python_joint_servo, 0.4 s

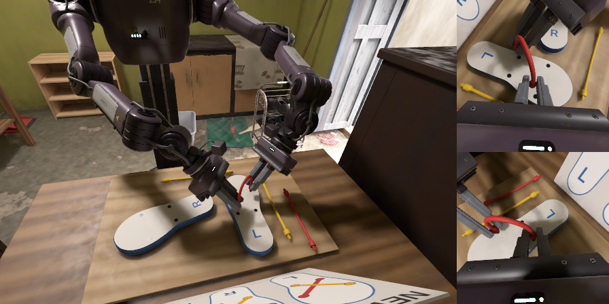R joints 55 -8 -38 37 -41 -27 25, 691 148 74, 40 60 -69, 83 -56 0, 13. L joints 69 39 -74 53 -64 22 28, 642 209 73, 18 -63 -76, -96 -28 1, 13. Torso joints 730. Camera 1031 9 511, -75 25 -61, 29 96 3
right.servo_j([0.954, -0.138, -0.657, 0.654, -0.724, -0.474, 0.428])
right.gripper.move(0.013)
left.servo_j([1.202, 0.683, -1.284, 0.917, -1.117, 0.388, 0.482])
left.gripper.move(0.013)
torso.move(0.730)

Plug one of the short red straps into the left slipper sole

right.servo_j([0.936, -0.134, -0.669, 0.659, -0.701, -0.459, 0.413])
right.gripper.move(0.000)
left.servo_j([1.177, 0.693, -1.272, 0.928, -1.090, 0.385, 0.480])
left.gripper.move(0.000)
